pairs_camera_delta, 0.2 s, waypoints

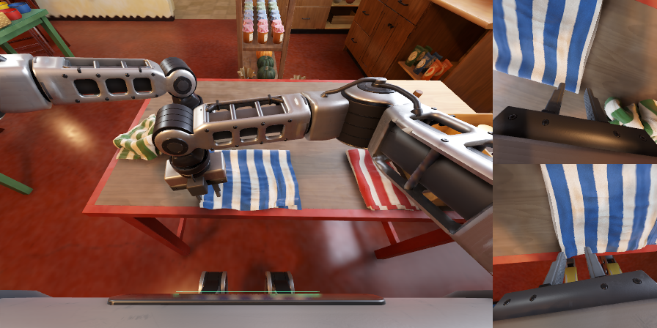R -92 70 443, 6 58 81, 99 -16 4, 36. L -123 -51 532, 6 58 81, -100 9 2, 37. Base. Head 0 54. Camera 1255, 0 -58 -81

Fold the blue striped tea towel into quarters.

R: position x=-14 y=+2 z=+7 rotation rx=+0.2 ry=+2.2 rz=+3.0 | L: position x=+0 y=+3 z=+5 rotation rx=+0.3 ry=+0.4 rz=+0.6 | base forward=+0 left=+0 turn_left=+0.0 | head pan=+0.0 tilt=-0.1
